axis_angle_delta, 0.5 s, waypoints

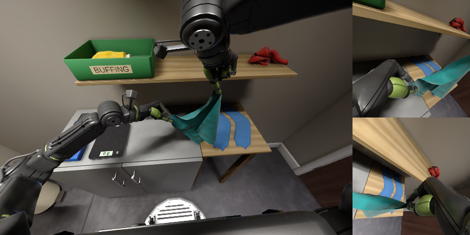R 401 -159 1164, -11 -33 -94, 90 -43 5, 0, tips 11 41 125, 17 52 126, 6 45 63, -10 43 56, -22 42 51. L 426 -10 1010, -23 -79 -57, -97 24 5, 0, tips 15 -39 126, 16 -52 126, 6 -45 63, -10 -43 56, -22 -42 51. Base. Camera 101 -5 1379, 67 -5 -74, -8 -100 0

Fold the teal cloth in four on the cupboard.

right position: 0.1 1.3 -1.6; rotation: 0.83 -0.18 0.53 13.7; thumb: 0.4 1.4 -0.5; index: 0.1 -1.4 -0.5; middle: 0.0 0.0 0.0; ring: 0.0 0.0 0.0; little: 0.1 -0.1 0.1
left position: -0.4 4.3 1.9; rotation: 0.91 -0.24 0.34 10.8; thumb: 0.1 -1.5 -0.5; index: 0.2 1.3 -0.5; middle: 0.0 0.0 0.0; ring: 0.0 0.0 0.0; little: 0.0 0.0 0.0
base: 0.0 0.0 0.0
